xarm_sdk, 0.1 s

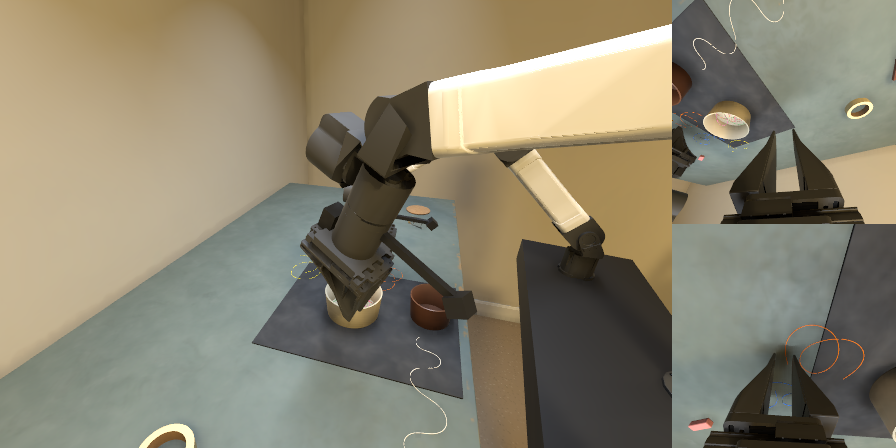R 480 -210 823, 9 1 -100, -17 99 0, 23. L 413 184 982, 39 -9 -92, 22 98 -1, 22. Camera 292 489 1260, 40 -81 -42, -90 -44 1
right.set_servo_cartesian([479.9, -209.7, 822.9, -179.8, 5.5, -170.4])
right.set_gripper_position(256)
left.set_servo_cartesian([413.0, 184.0, 981.6, -179.6, 23.4, 167.5])
left.set_gripper_position(250)

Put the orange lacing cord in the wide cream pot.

right.set_servo_cartesian([477.5, -210.2, 815.6, -179.8, 5.4, -170.4])
left.set_servo_cartesian([413.1, 184.0, 981.8, -179.6, 23.5, 167.5])
